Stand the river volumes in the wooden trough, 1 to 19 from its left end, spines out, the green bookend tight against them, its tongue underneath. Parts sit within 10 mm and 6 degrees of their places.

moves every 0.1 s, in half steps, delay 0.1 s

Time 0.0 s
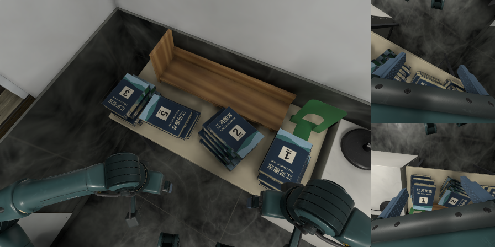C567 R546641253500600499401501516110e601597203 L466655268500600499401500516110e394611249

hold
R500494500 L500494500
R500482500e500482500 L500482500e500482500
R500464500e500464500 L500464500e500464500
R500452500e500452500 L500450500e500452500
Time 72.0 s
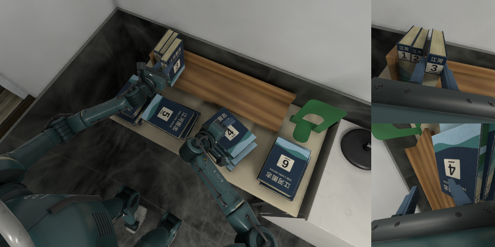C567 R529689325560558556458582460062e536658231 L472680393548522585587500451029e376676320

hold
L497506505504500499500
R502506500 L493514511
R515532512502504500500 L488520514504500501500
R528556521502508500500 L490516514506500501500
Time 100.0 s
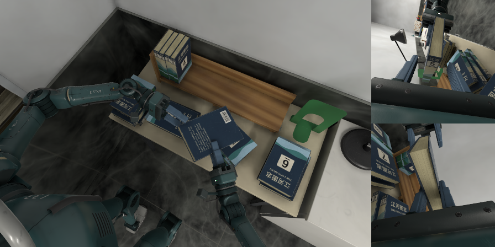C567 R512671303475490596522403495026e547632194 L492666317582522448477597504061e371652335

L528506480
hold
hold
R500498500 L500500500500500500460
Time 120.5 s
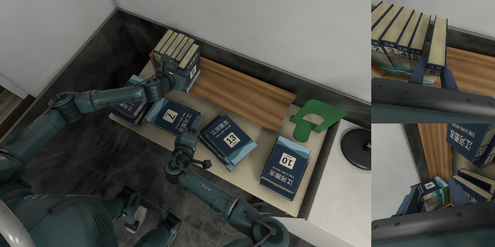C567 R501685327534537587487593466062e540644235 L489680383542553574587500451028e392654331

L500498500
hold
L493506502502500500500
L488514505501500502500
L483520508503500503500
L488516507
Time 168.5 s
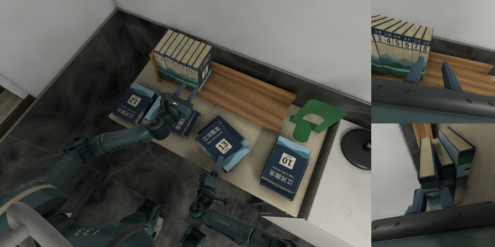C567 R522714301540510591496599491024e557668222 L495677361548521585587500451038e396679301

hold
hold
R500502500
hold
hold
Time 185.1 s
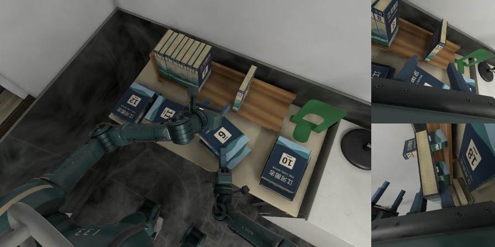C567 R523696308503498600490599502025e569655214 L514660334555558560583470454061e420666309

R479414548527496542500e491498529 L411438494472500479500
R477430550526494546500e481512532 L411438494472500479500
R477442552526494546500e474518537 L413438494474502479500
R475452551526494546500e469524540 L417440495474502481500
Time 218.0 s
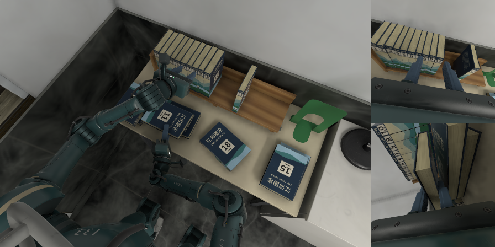C567 R469708335508511599499599489022e523664253 L494653361543553574587500450042e407664313

R542456546524492477500e512474511
R534452513522490462500e527466507
R528452486519486451500e543468501
R526450478520486447500e554470491 L499500496504504501520
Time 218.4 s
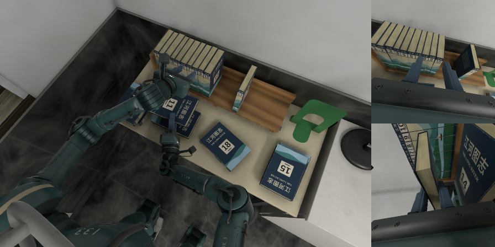C567 R476700343503496600515599503022e526657256 L494653361543553574587500450042e407664313

R525452475518486447500e560472484 L486504480514518501500
R521452474518486447500e559472480 L473510460528534505500
R521454474518486445500e560474474 L463514449533542506500
R521458472518486445500e559476470 L464512446535546507500
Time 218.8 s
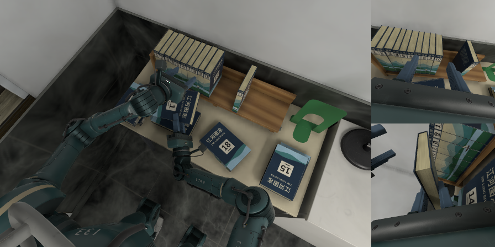C567 R482689337486485598554582520022e541649252 L490655356553544572577509437062e392667310

R523464473518486447500e558476467 L465512444535546507500
R523468473518484447500e556476465 L465514444535546507500
R521474472518484447500e553478462 L465514444533544506500
R523478473518486447500e549474463 L465514442535546509500e392438477
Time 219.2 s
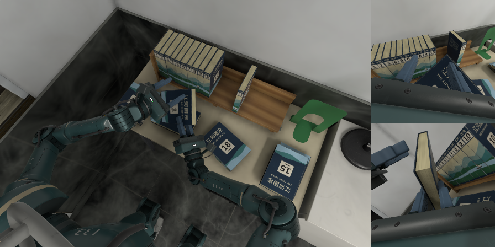C567 R487682331468483593578552536022e553644244 L483658344574531560553530421062e369663304

R523482473518486447500e542474463 L464514439535546509500e400416481
R523486473518486447500e540474463 L461516441535546507500e412410480
R524490471518486447500e539480458 L461518441533546506500e428416476
R523492473518484447500e535474459 L461518441533546506500e442426475
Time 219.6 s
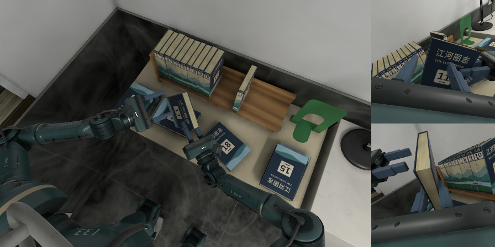C567 R491679326454487588586518548022e560639239 L476660334587523543528550418062e354650301

R523490473518484447500e533474459 L460518438533546506500e453436474
R526492471518486447500e530464464 L460522438533546508500
R526492471518486447500e528464462 L463522441533544508500
R525494473518486447500e524470463 L472522446532542506500
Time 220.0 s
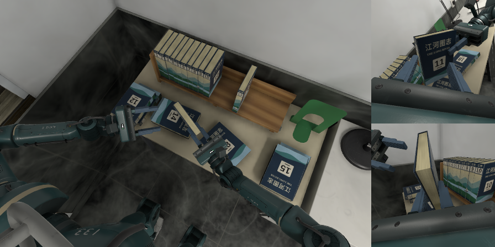C567 R497678320440500580577474558022e569631229 L467664319597520515496571430062e342636294

R525494473518486447500 L504524458523532506500e507512504
R526494471518484447500e519460468 L536522472516520504500e529528526
R528494472516484446500e515460467 L534514488508510502500
R530494472516486446500e512458470 L515504498
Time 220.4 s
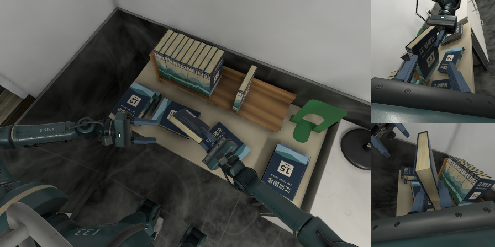C567 R502677314434517574553440561022e573623221 L469669312598522499481581444062e345639297

R528492472517486449500e509452473
R525494473517486451500e503454480
R518496486510490469500e501470488 L500500500
R507498496505496489500e502492492
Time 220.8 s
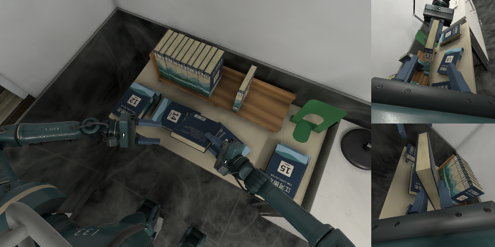C567 R508676308437533570520420557022e574614217 L470669312598522498481581445062e345639297

hold
hold
hold
R500498500501500502500
L515502500498500500500
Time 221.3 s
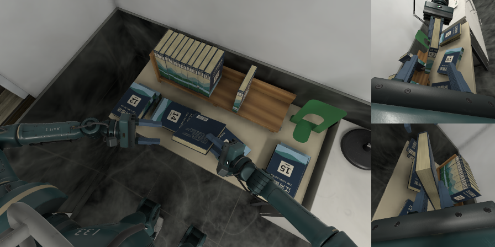C567 R509676308437534570519419556022e574614217 L470669312598522498481581445062e345639297

L543508501496502499500
L564512500495502497500
R500498500 L566512498
L558512498
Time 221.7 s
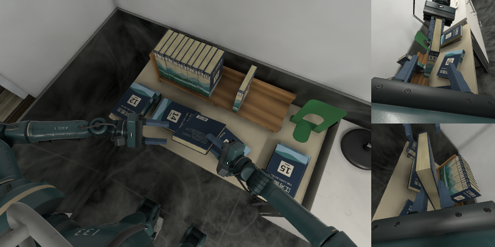C567 R509676308437534570519420556022e574614217 L479671312598520497481580442062e354644304

L556510498
L542508498
L521504499
hold
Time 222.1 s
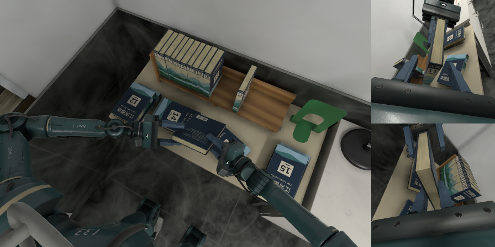C567 R509676308436534570519420556022e574614217 L489673311598521497481580442062e362644310

hold
L498500500500500500460
L500500500500500500460
L500500500500500500460
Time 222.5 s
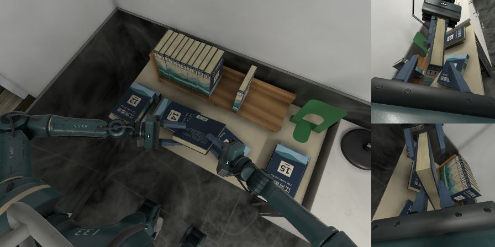C567 R508676308436534570519420556022e574614217 L489673311598521497481580442053e362644310

L500500500500500500460
L500500500500500500460
hold
hold
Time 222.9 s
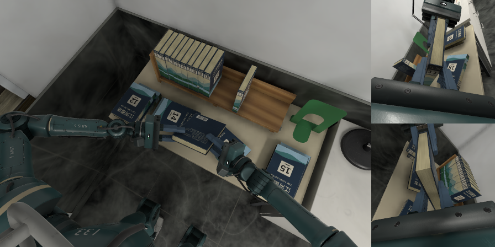C567 R508676308436534570519419556022e574614217 L489673311598521497481580442022e362644310

hold
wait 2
R500498500500500500512
hold
hold
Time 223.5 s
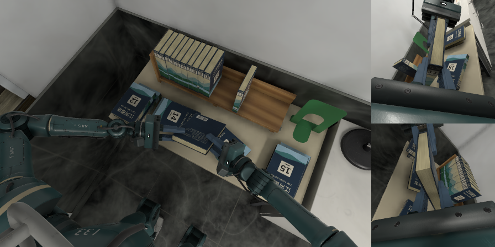C567 R508676308436534569519420556024e574614217 L489673311598521496481579442021e362644310

hold
R509498488500500502528
R524488471e508484467
R537480458500500500500e514478446
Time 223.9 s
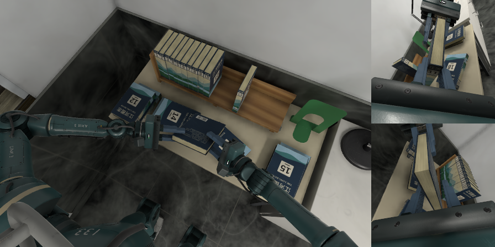C567 R510675307436534569519420557047e575612214 L489674311598522497481579442021e363644311

R543478453e514478437
R534486465497506512500e511498449 L509494513493490496500
R517498488494514532500e515542458 L526492537479472495500
R509508504492522548500e514576469 L539490557469458492500
